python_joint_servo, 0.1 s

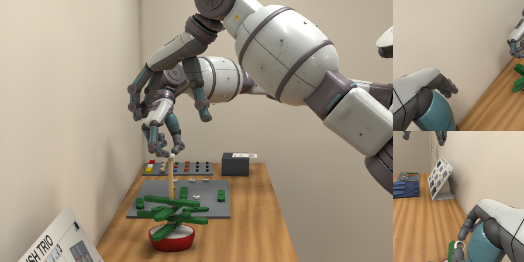R joints 130 2 -90 61 126 -64 -13, 743 311 250, -37 9 -93, 27 96 -1, 8, tips 25 36 134, 27 75 135, 9 55 83. L joints 55 90 16 98 90 -91 8, 575 644 422, 0 0 -100, -100 0 0, 119, tips 21 14 152, 30 -130 154, 6 -130 154. Torso joints 363. Base. Camera 59 1730 585, 39 -91 -17, -92 -39 -1
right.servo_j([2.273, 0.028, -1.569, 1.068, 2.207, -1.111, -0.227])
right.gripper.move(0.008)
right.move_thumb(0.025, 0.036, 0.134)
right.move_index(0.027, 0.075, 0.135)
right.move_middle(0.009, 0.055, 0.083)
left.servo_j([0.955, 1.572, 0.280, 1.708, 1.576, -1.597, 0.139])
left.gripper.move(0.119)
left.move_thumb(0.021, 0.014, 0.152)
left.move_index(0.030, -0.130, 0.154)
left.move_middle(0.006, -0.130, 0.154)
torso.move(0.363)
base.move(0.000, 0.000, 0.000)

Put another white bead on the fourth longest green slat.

right.servo_j([2.249, 0.031, -1.571, 1.076, 2.192, -1.096, -0.231])
right.gripper.move(0.000)
right.move_thumb(0.025, 0.040, 0.132)
right.move_index(0.027, 0.072, 0.134)
right.move_middle(0.009, 0.055, 0.084)
